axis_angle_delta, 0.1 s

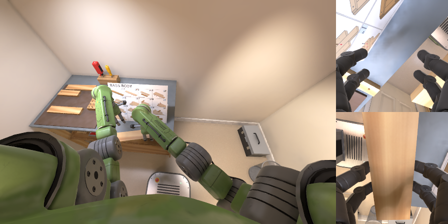R 381 159 97, 0 0 -100, 98 20 0, 56, tips 19 -36 146, 18 37 146, -18 35 146, -18 -35 146. L 468 386 119, 0 0 -100, -80 -60 0, 75, tips 19 46 146, 18 -45 146, -18 -45 146, -18 45 146. Base. Camera 102 7 802, 55 5 -83, 10 -100 0

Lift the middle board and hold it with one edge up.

right position: 0.1 0.0 0.0; rotation: 0.91 0.41 -0.02 0.3; gripper: 4.1; thumb: -0.1 2.8 -0.8; index: 0.1 -4.3 -1.6; middle: 0.1 -4.1 -1.5; ring: 0.1 4.1 -1.5
left position: 0.1 0.0 0.0; rotation: -0.84 0.54 0.00 0.1; gripper: 7.5; thumb: 0.0 0.0 0.0; ring: 0.0 0.0 0.0
base: 0.0 -3.7 0.6
